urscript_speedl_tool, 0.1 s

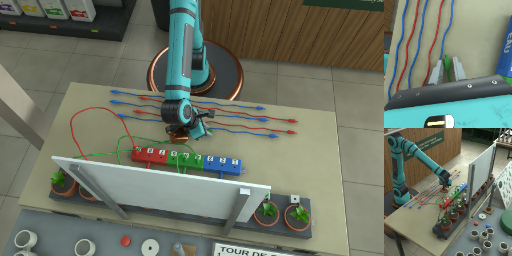R 40 1004 542, 48 87 14, 28 0 -96, 25. Camera 1023, -2 87 48, 100 2 0

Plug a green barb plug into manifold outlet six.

speedl(in_tool([-0.010, 0.001, 0.006, 0.00, 0.00, 0.00]), a=5)
rq_move(198)
